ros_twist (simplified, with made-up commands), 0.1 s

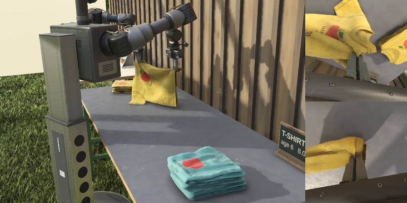R 577 -178 267, 12 7 -99, -11 -99 -8, 4. L 615 171 269, 15 -8 -99, 26 97 -4, 4. Base. Camera -1005 -1460 673, 70 65 -29, 68 -74 -3

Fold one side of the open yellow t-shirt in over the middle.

right_twist: {linear: {x: 0.115, y: 0.019, z: 0.115}, angular: {x: 0.00, y: -0.11, z: 0.28}}
right_gripper: {position: 0.001}
left_twist: {linear: {x: 0.021, y: 0.020, z: 0.115}, angular: {x: 0.04, y: -0.10, z: 0.33}}
left_gripper: {position: 0.001}
cmd_vel: {linear: {x: 0.000, y: 0.000}, angular: {z: 0.00}}
